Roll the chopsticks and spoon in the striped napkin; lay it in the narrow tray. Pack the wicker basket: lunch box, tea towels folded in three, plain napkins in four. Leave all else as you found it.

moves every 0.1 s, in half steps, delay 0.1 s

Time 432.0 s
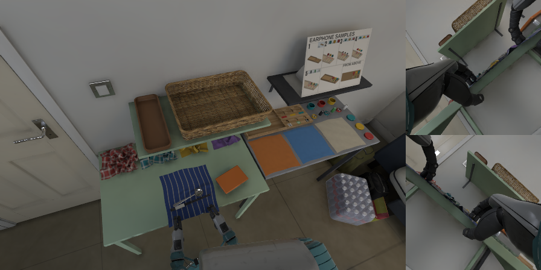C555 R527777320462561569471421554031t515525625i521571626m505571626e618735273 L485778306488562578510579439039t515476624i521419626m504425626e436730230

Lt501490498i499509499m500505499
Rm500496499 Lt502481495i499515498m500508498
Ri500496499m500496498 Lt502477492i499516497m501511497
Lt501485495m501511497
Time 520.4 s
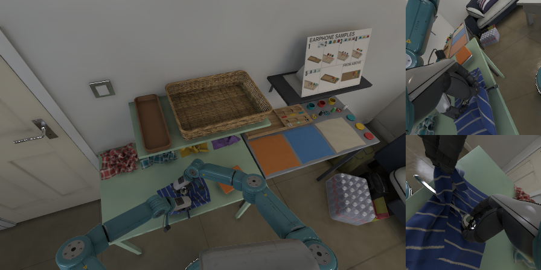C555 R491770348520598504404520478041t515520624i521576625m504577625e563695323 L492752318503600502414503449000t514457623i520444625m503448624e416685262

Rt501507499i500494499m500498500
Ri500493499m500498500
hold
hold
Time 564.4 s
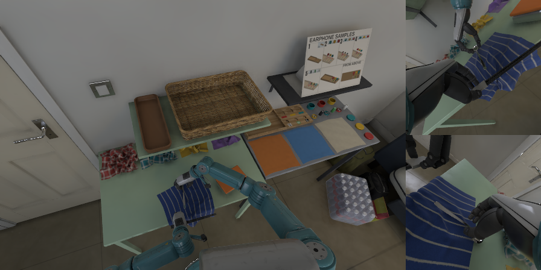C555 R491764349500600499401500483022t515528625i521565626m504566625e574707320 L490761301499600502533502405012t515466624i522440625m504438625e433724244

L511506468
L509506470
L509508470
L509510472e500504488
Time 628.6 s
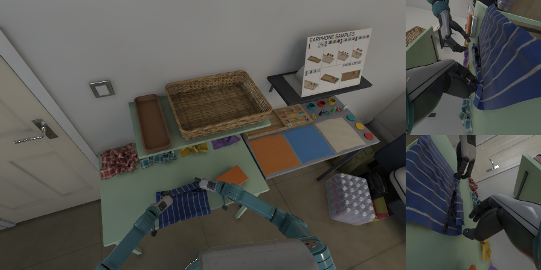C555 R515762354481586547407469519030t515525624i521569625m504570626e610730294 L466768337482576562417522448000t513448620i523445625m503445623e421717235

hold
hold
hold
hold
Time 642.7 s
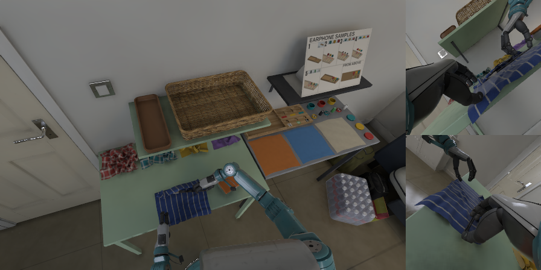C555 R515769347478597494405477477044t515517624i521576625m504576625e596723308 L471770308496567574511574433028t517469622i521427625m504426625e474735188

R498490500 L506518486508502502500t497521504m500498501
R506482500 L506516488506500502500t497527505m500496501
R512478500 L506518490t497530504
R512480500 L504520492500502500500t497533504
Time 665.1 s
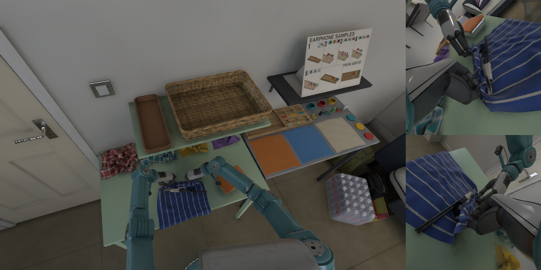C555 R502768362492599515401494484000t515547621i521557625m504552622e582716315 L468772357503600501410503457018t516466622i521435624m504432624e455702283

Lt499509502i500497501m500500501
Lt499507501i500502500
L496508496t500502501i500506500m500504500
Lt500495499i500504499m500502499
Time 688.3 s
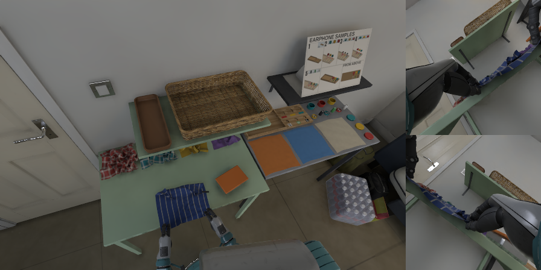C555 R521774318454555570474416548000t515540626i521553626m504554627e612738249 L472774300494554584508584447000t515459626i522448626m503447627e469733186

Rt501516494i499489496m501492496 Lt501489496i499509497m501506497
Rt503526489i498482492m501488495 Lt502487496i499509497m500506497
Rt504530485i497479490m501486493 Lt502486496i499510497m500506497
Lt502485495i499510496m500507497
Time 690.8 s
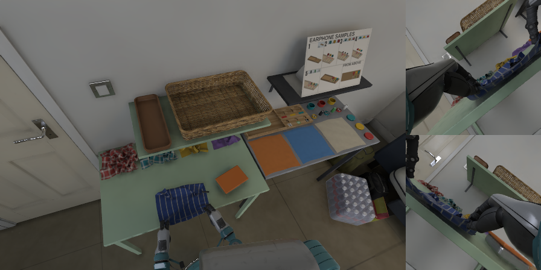C555 R520766321457565563469424557000t514542625i521551626m504551626e608737239 L472766303495564577510577436000t513458625i522450626m502452625e474732183

Rt503522491i498485494
Rm501493496 Li496522489
Rt503524490i495485493m500492495
Rt503525489
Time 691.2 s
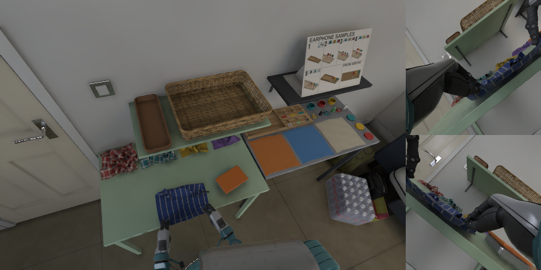C555 R520766321457565563469424557000t515543625i526548625m505550626e608737239 L472766303495564577510576436000t514457625i523450626m504451626e474732183

Rt504525489i495485493m501491495
Rt506526488i500481491
R500500500t506527488m502489495
Rt505528487i499480490
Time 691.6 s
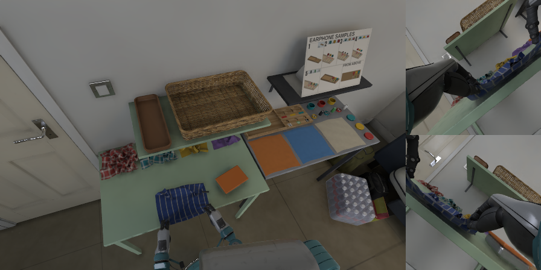C555 R520766321457565563469424557000t513543624i520551626m504551626e608737239 L472766303495564577510576436000t514457625i522450626m504451626e474732183

Rt505529486m501489494
Rt505530486i498479490m501488494
hold
hold
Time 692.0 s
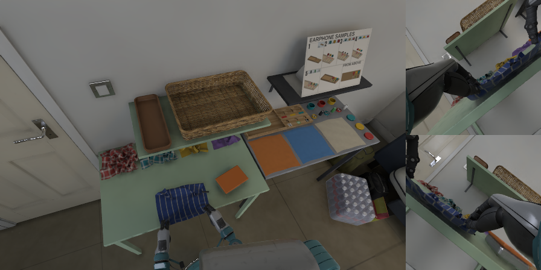C555 R520766321457565563469424557000t515543625i521551626m508551626e608737239 L472766303495564577510576436000t514457625i522450626m504451626e474732183

hold
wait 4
Le514500500
Rm497488493
Le520500502
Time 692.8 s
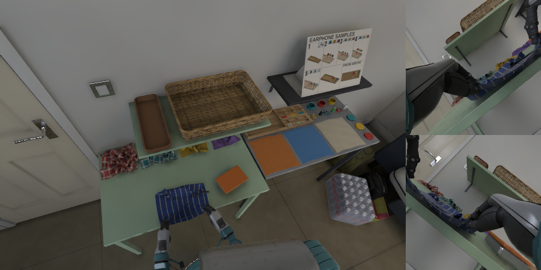C555 R520766321457565563469424557000t515543625i522551626m508551627e608737239 L472766303495564577510577436000t514457625i522450626m504451626e475732183

hold
Le520500502
R498496504498500498500 L498494504498500500500
R496488512492500494500e473500475 L496482516492500498500
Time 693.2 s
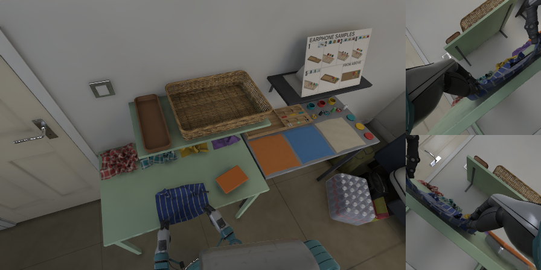C555 R520766321457565563469424557000t515543625i521551626m507551627e608737239 L472766303495564577510577436000t514457625i522450626m504451626e479732183

R496478518488502494500e465500473 L493470524486500498500
R496474520488500494500e476502489 L491468526484500498500
R494472520488500494500e503506526 L493468526486500498500
R492474520488500492500e526512565 L493468528484500498500e475512527
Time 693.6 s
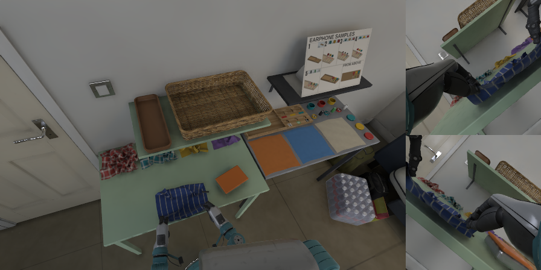C555 R520763324460571558467430563000t515543625i521551626m507551627e603737235 L470762307496571571511571430000t514457625i522450626m504451626e478734186

R493476524482500488500e530512589 L491466534480500496500
R491476530478498487500 L487464540478500497500
R489478530478498489500 L489468542478500497500m501510494e456520565
R491482530480500488500 L489476542478500497500e448516571
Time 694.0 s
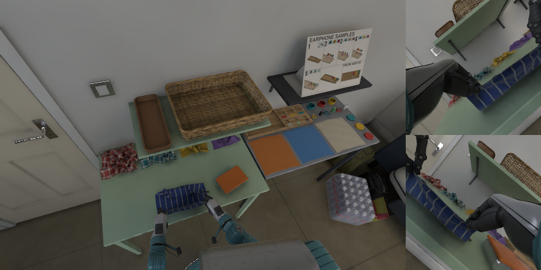C555 R518757329465580549462440571000t515543625i521551626m507551627e608739251 L468755314498580560512560421000t514457625i522450626m504451626e472737194

R491484532480500488500 L487480542476500497500
R489484534480500488500 L489482544476500495500
R491486534480500490500 L489484546478500497500
R491488534480500490500 L489486546478500497500
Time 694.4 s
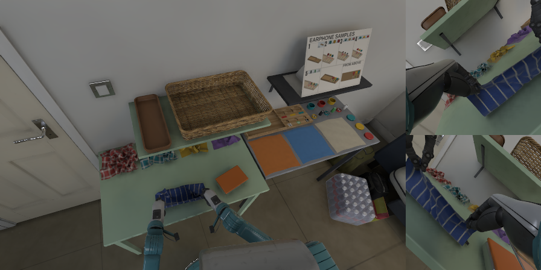C555 R516754335472589536457455578000t515543625i521551626m507552627e604740266 L466751323500589546514545412000t514457625i522450626m506450626e463740210

R491492534480500488500 L489490544478500497500t505469486
R489494534480500488500 L491494544478500497500e466488581
R489498534482500490500 L489498546478500497500e456480577
R491502536482500490500e473484555 L485504548480500496500e468478575
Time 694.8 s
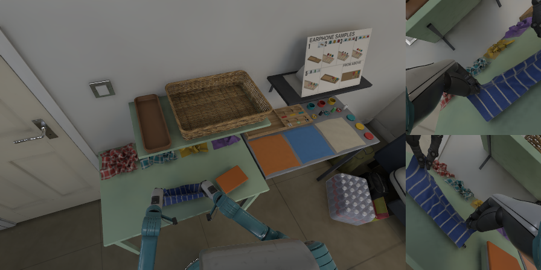C555 R515753342479595522454470584000t515543625i521551626m507552627e597739279 L464749332502595531515530406000t514457625i522450626m506450626e458739228

R491506536482500490500e479478560 L487508548480500496500
R491510536482500490500e477476557 L489512548480500496500
R489512534482500490500e479474555 L491514548480500496500e484470566
R489512534484500490500e481472554 L489518546482500496500e475466561
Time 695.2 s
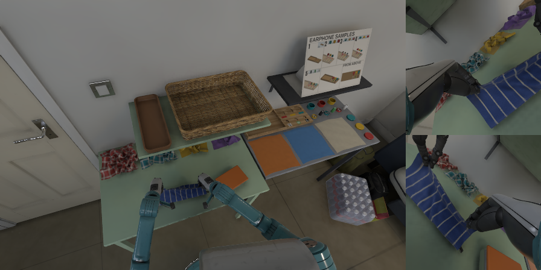C555 R513754349486599509452485587000t515543625i521551626m507552627e592735290 L462750342505599516516515402000t514457625i522449626m506450626e454735244

R491514534484500490500e481472548 L487520544482500496500e481466556
R491518532484500490500e481470546 L491520540482500496500e487464554
R491520530484500492500e481468544 L493524538482502496500e487462554
R493524530484500490500e477472537 L491530538482500496500e487458552
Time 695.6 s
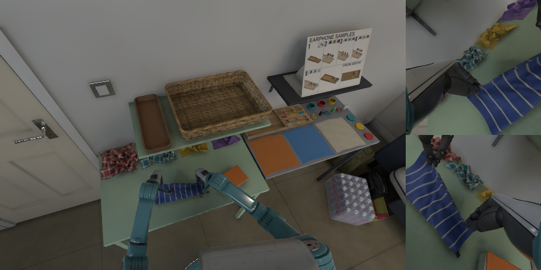C555 R511757355494600497452500588000t515543625i521551626m507552627e588728301 L460755351507600502516501401000t514457625i522449626m506450626e450727257

R493530530482500490500 L491536538482500496500e493456554
R491534528482500490500 L491538534480500498500
R493534526484500492500 L491538532482500498500
R495532524486500492500 L495538528484500496500
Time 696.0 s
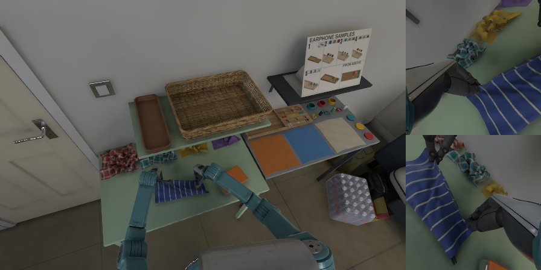C555 R509764361501599483452515587000t515543625i521551626m507551626e581722308 L458762358509599487515486402000t514457625i522449626m506450626e449718269

R494524518490500494500 L495530522488500498500
R496516512494500496500 L496520514492500498500
R498508506 L498510506
hold
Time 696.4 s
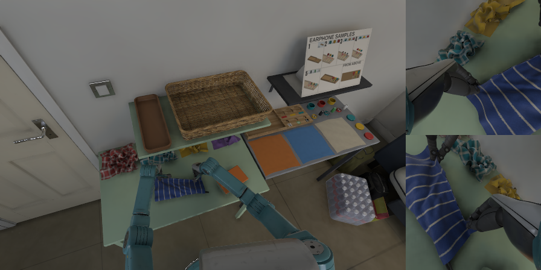C555 R508769365505597475453524585000t515543625i521551626m507550626e574718311 L457768362511597477514476404000t514457625i522449626m506449626e454710278

hold
hold
hold
hold
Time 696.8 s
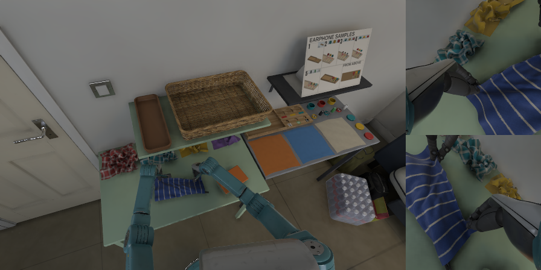C555 R508769365505597475453525585000t515543625i521551626m507550626e574718311 L457769362511597477514476404000t514457625i522449626m506449626e454710278

hold
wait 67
R500502504 L500502504
R498504506502500500500 L498504508502500502500
R496504510502500502500 L496506510504500502500
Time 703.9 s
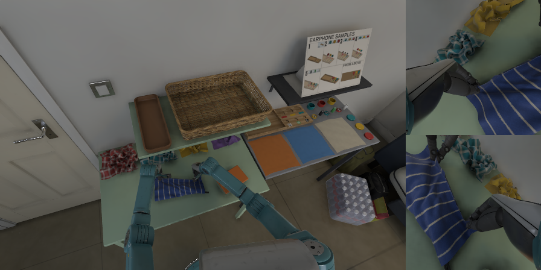C555 R508769366505597475453524585000t515543625i521551626m507550626e574718311 L457769363511597477515476404000t514457625i522449626m506449626e454709279

R498504512504500502500 L496506510504500500500
R498504512 L496504510504500500500
R498504510502500502500t503530486i498479490 L496504510t505470486i496522489
R498502506t502522490i499486494m498493495 L496502508t504478490i497516493m499507495
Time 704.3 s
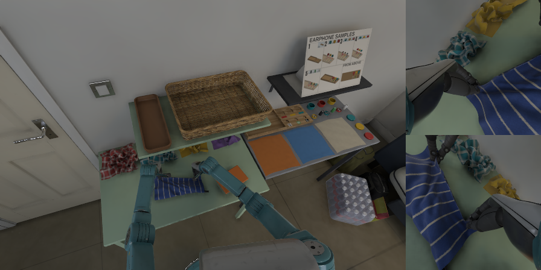C555 R508770368504597477453522585000t515543625i521551626m507550626e573717311 L456770365510597480515479403000t514457625i522449626m506449626e455708280

R498500504t501509496i499493497m497497498 L498500506t502491496i498507497m498503497
R498500504t500494499i499507500m498507499 Lt502506499i499495499m499494499
R498500504t499498500i498501499m499503500 L500500502t503502499i500499499m500499499
Rt500492500i499506499m499508500 L500500504t503508500i500493499m500493500
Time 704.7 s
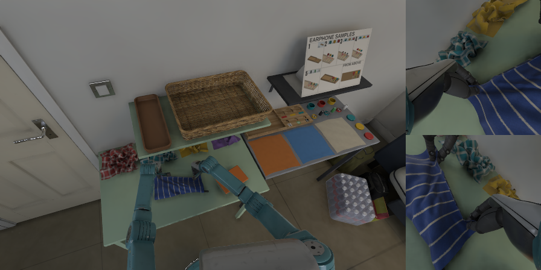C555 R507770369504597477453521586000t515541624i521554626m504553625e572717312 L456770366510597480515479403000t513459624i521447625m504446625e456706281

Rt500488500i499510499m499511500 Lt502513500i500487499m500490500
Rt500490500i500510500m500509500 Li500488500m500490500
L498500500t500506500i500493501
Li500499501
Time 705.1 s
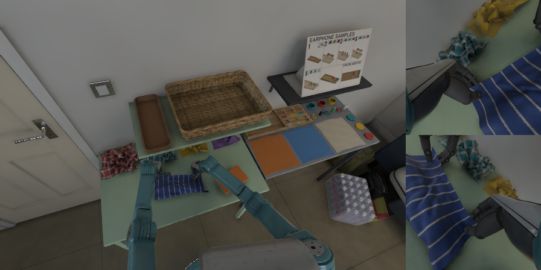C555 R507770369504597478453521586018t515530624i521563625m504564625e572716312 L456770367510598480515479403020t516471624i521435625m504437625e457705282

hold
hold
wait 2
R500492502506500502500t500497500i500503500m500503500 L500492500510500502500t500502500i500498500m500497500
R500482504514502506500 L500484498522500503500t500503500i500497500
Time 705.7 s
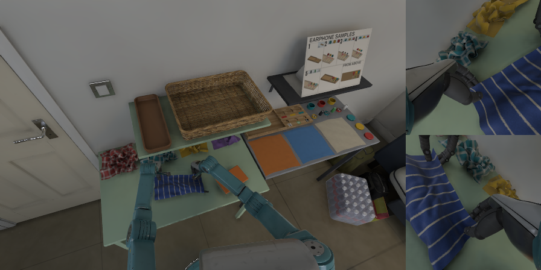C555 R507770369503597478453521586020t515529624i521565625m504564625e572716312 L455770367510598481515480403021t515471624i521435625m504436625e456705282

R502476502518502510500t500495500i500505500m500505500 L498480496530498505500t500505500i500495500m500495500
R502472502520502512500t500498500i500502500m500502500 L498476496532500505500t500503500i500497500m500498500
R502474504518504510500t500495500i500505500m500505500 L498478498528500503500t500505500i500495500m500495500
R500480502514504508500t500498500i500502500m500503500 L498482498522500501500t500503500i500498500m500497500
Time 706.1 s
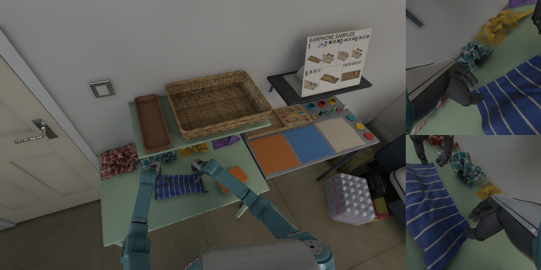C555 R507765371496600492453506588028t515525624i521569625m504569625e578720310 L455765367506600502515501401029t515475624i521431625m504431625e451716271

R502488498508506504500t500494500i500506500m500506500 L498488496t500505500i500495500m500495500
R504494494504506502500t501497500i500502500m500502500 L500492490t500503500i500498500m500498500
R504496490502506502500t501493500i500506500m500506500 L500494484t500505500i500495500m500495500
R506496484500508502500t500498500i500502500m500502500 L501496476498498502500t500503500i500498500m500498500
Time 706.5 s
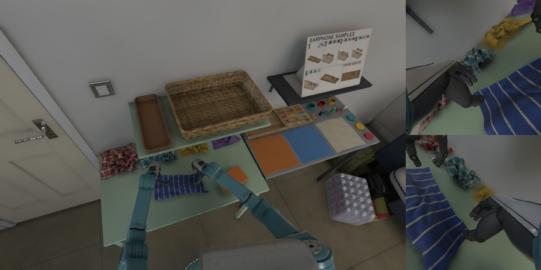C555 R507763370493600497457499590038t515520624i521574625m504574625e581723308 L455763366506599510515509402038t515480624i521426625m504427625e449720266

R509498478500508500500t500493500i500506500m500507500 L501496470t500505500i500495500m500495500
R509498476502508500500t500498500i500502500m500502500 L501496466498498502500t500502500i500498500m500498500
R511498474502510500500t500493500i500507500m500507500 L503498464496498500500t500505500i500495500m500495500
R511498472502510500500t500498500i500502500m500501500e520508492 L503498460t500502500i500498500m500498500
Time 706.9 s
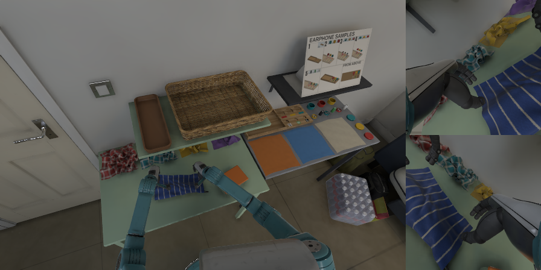C555 R509762366492600499463498593049t515515624i521579625m504579625e583726304 L455762359504600508517508402047t515484624i521422625m504422625e447724261

R511498472500510500500t500493500i500506500m500506500e520506494 L503498460496500502500t500505500i500495500m500495500
R511498472500510500500t500498500i500501500m500502500e514510490 L503498460496498502500t500502500i500498500m500498500
R511498472500510500500t500493500i500507500m500507500 L503498462t500506500i500495500m500495500
R511500474500508500500t500498500i500502500m500502500 L503498462498498500500t500502500i500498500m500498500
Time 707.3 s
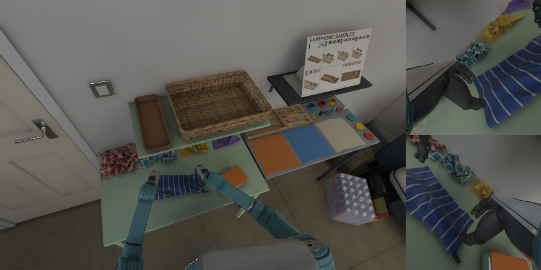C555 R512761359492600500470497595059t515510624i521584625m504584625e586728302 L455761351503600506518506402055t515488624i521418625m504418625e445727254

R509498478500508500500t500493500i500507500m500506500 L503498466496498500500t500506500i500495500m500495500e487504476
R508500480500506500500t500497500i500502500m500502500 L501500472t500502500i500498500m500498500
R506500486500504500500t500493500i500507500m500507500 L502500480t500506500i500495500m500495500
R506502490500504498500t500493500i500507500m500507500 L502500486498500500500i500496500m500496500
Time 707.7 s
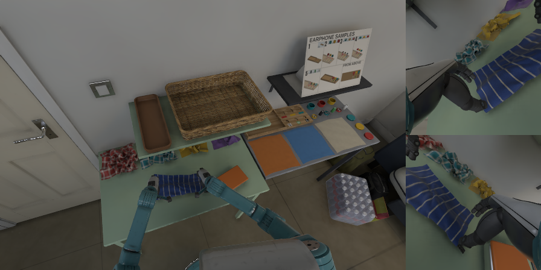C555 R514761355492600501475497597070t515504625i521590625m504589625e588730299 L456761344503600505519504402064t515493624i521414626m504414625e443728249

R502500494 L502500492
R500500498500500500500
L500500500
hold
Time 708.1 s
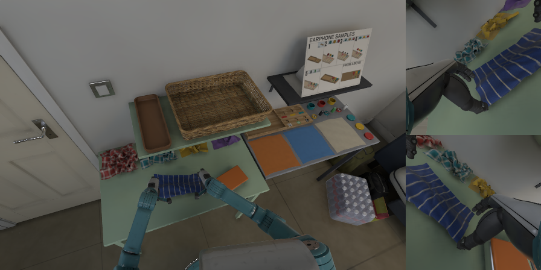C555 R514761354492600501476497597084t515497625i521596625m504596625e588731298 L456761342503600504519503402072t515497624i521410626m504410625e443729247

Lt500502500i500498500m500498500
R498506500500500498500 L500508500500500502500
R498516498500500496500 L500516502i500498500m500498500
R498524498500502496500 L500524502498500502500t500502500i500498500m500498500
R498530498502502494500 L500528502498500502500t500502500i500498500m500498500
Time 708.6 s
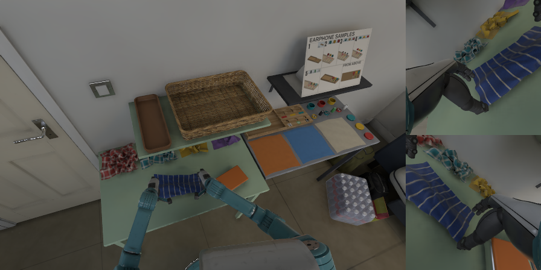C555 R514763354494600501476498597084t515497625i521596625m504596625e588731298 L456763343502600504519503402075t515498624i521408626m504408625e443729247

R498530496502502494500 L498532502t501503500i500498500m500498500
R498530496500502494500 L498530502500500504500i500498500m500498500
R498524498500502496500 L498524502t500502500i500497500m500497500
R498518498 L500518500
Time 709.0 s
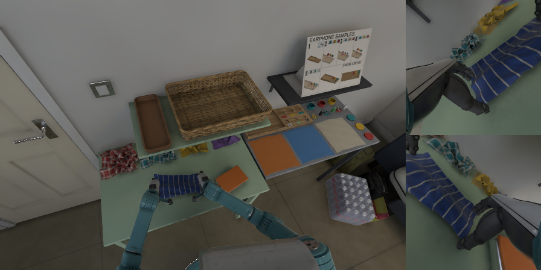C555 R514769353498600501477498597084t515497625i521596625m504596625e586732296 L456769343501600503519503402080t515501624i521406626m504406625e445730247

R498510498500500498500 Lt500501500
hold
hold
hold
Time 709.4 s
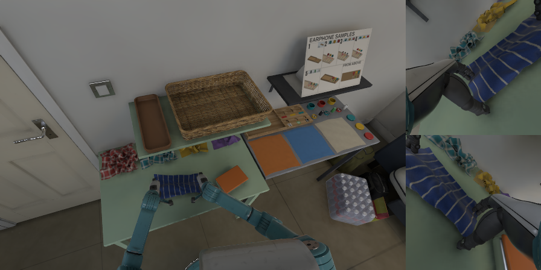C555 R513771353499600502478498597084t515497625i521596625m504596625e585732296 L456771343500600503519503402084t515503624i521403626m504404625e445730247

Lt500498500
Rt500506501i500496501m500498500 Lt500493501i500503500m500502500
Rt500502500i500498500 Lt500498500i500502500
Rt500503500i500498500 Lt500496500
Rt501510500i499494500m500496500 Lt500501500i500501500m500502500
Rt501500500i499500500m500499500 Lm500501500
